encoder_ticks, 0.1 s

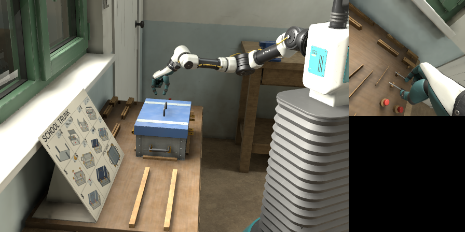R joints 15 56 84 38 -66 29, 480 -609 107, -1 0 -100, 85 -52 -1, 14, tips 15 26 125, 16 67 126, 6 43 74, -10 40 66, -21 39 59. Torso joints 311. Base. Camera 1259 1123 765, -41 -83 -38, -90 43 4
2218,2681,3004,2476,1303,2376,14,15,26,125,16,67,126,6,43,74,-10,40,66,-21,39,59,311,0,0,2048

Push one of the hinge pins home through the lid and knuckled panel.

2189,2719,2965,2535,1365,2342,14,15,26,125,15,67,126,6,43,74,-10,40,66,-21,39,60,311,0,0,2048
